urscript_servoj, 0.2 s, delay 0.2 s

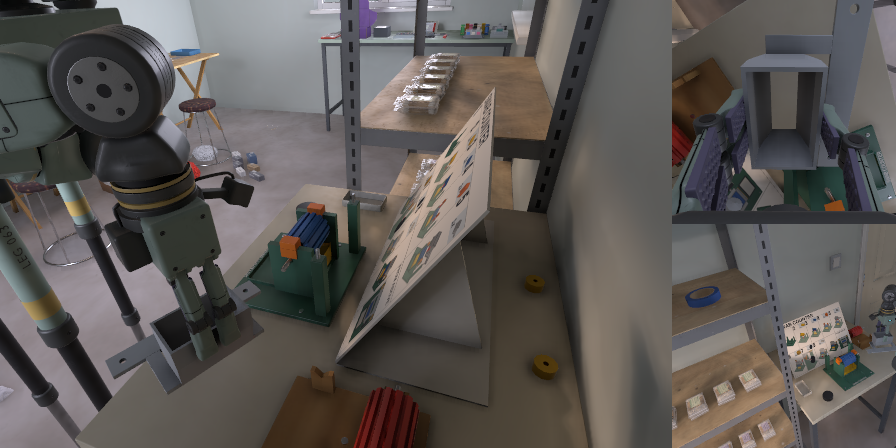R joints 103 105 -71 130 -67 94 -32, 506 -191 134, 1 0 -100, -88 47 -1, 55. Torso joints 619. Base. Camera 753 -410 435, -30 78 -54, 94 33 -5
servoj([1.8013, 1.8306, -1.2446, 2.2735, -1.1664, 1.6372, -0.5547])
rq_move(137)
set_torso([0.619])
set_base([0.000, 0.000, 0.0000])

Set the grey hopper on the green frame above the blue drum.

servoj([1.7570, 1.9517, -1.1116, 2.2289, -0.9904, 1.6662, 0.2486])
rq_move(154)
